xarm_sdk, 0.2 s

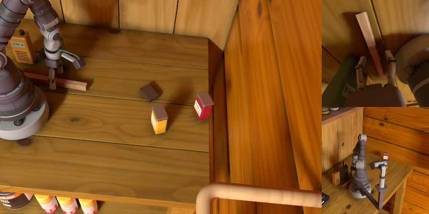R -1 149 913, -9 -5 -99, 49 -87 0, 51. Camera 617 -216 1731, -31 49 -82, 78 62 7
arm.set_servo_cartesian([-1.4, 149.1, 912.8, 179.8, 6.1, 29.0])
arm.set_gripper_position(470)

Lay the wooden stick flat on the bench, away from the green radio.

arm.set_servo_cartesian([-3.8, 149.1, 901.2, 179.7, 4.6, 28.8])
arm.set_gripper_position(120)
